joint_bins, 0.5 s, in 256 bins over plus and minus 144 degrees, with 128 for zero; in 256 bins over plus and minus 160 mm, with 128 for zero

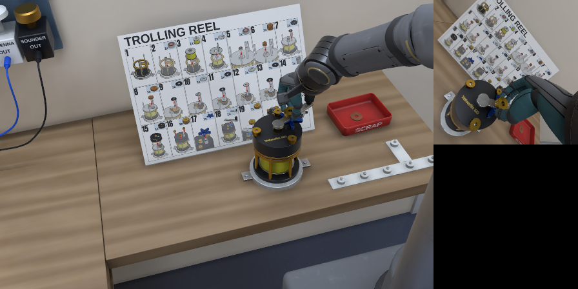R joints 43 13 54 122 -42 18 39, 490 64 993, -1 0 -100, 100 7 -1, 19, tips 11 24 104, 20 55 105, 5 55 105. Torso joints 578. Base. Camera -220 350 1658, 70 -13 -70, -23 -97 -6

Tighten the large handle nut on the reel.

107 140 120 113 121 167 180 13 129 128 128 128 128 128 128 128 128 128 128 128 128
